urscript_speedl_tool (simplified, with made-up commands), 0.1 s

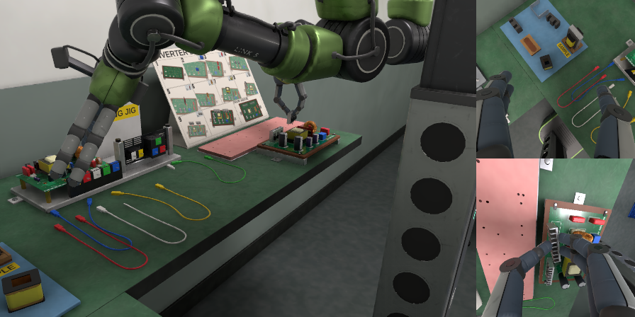R 177 320 1235, 17 98 -11, 90 -20 -39, 8, tips 0 -13 145, 12 12 147, -12 12 146. L -222 204 525, -48 87 -14, -18 6 98, 126, tips 0 75 145, 12 -74 147, -12 -74 147. Base. Camera 418, 1 37 93, 100 -1 0

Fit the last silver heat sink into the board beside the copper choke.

right: speedl(in_tool([-0.017, 0.000, 0.047, -0.06, 0.03, 0.26]), a=5)
right: rq_move(255)
right: set_thumb([0.000, 0.000, 0.000])
right: set_index([0.000, 0.000, 0.000])
right: set_middle([0.000, 0.000, 0.000])
left: speedl(in_tool([0.000, 0.000, 0.000, 0.00, 0.00, 0.00]), a=5)
left: rq_move(0)
left: set_thumb([0.000, 0.000, 0.000])
left: set_index([0.000, 0.000, 0.000])
left: set_middle([0.000, 0.000, 0.000])
set_base([0.000, 0.000, 0.00])
